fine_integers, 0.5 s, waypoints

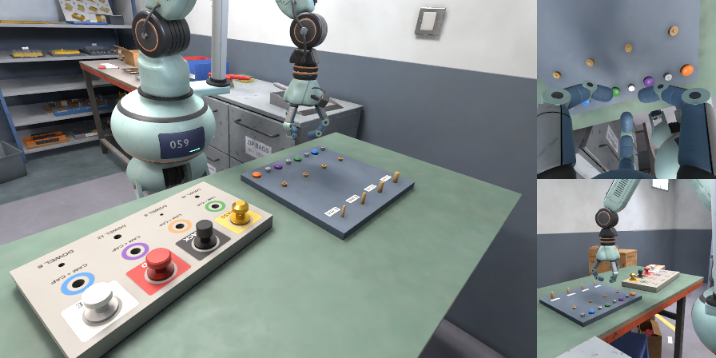R 370 202 108, 1 0 -100, -67 -75 0, 36, tips 0 -28 133, 22 13 132, -22 13 132. Base. Camera 922 -316 383, -70 53 -47, 59 81 4
36977,20170,10825,-29338,11194,-123,3601,0,-2770,13281,2172,1252,13236,-2179,1275,13234,0,0,0

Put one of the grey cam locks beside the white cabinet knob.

33587,26635,6125,-30385,7810,-129,3568,0,-2579,13237,2224,1270,13260,-2227,1315,13258,0,-3,0
